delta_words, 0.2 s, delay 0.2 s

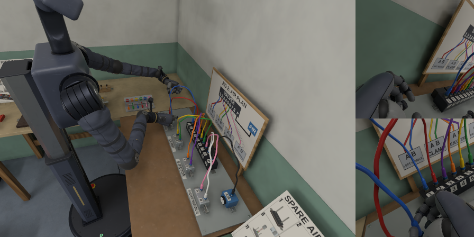R -4 758 956, 36 52 77, 92 -6 -39, 0, tips 19 35 106, 19 56 108, 6 45 62, -10 43 55, -22 42 51. L 9 697 1121, 12 48 -87, -99 8 -9, 11, tips 17 -29 106, 17 -65 108, 6 -44 74, -10 -40 66, -21 -39 59. Base. Camera 843, 3 63 78, 100 -4 0

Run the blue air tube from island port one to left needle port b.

R left 2 down 14 near 2 tipnear 1 tipright 1 close 1t502518490i504482487m500500500r500500500l500500500 L right 0 close 1t501500500i500500500m499500500r500500499l500500500 B500500500
